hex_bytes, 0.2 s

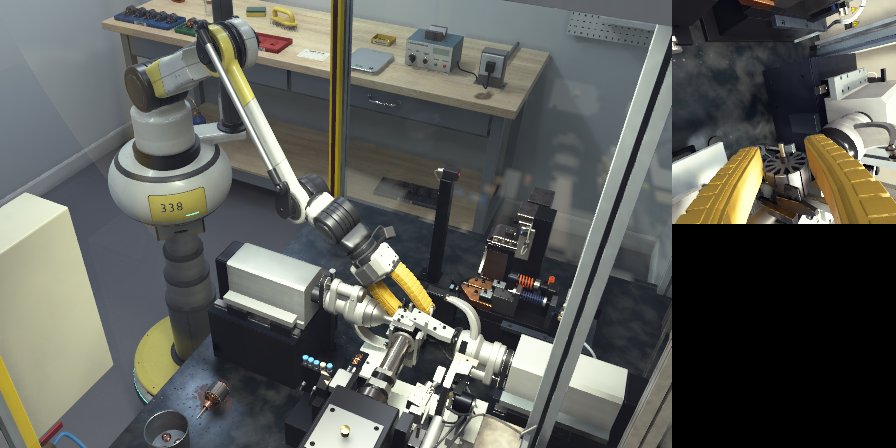R 185 916 916, 65 67 -35, 60 -74 -30, 42. Camera 1145, 1 60 80, 100 -2 0

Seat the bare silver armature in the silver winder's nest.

8007F38088008187F77D6
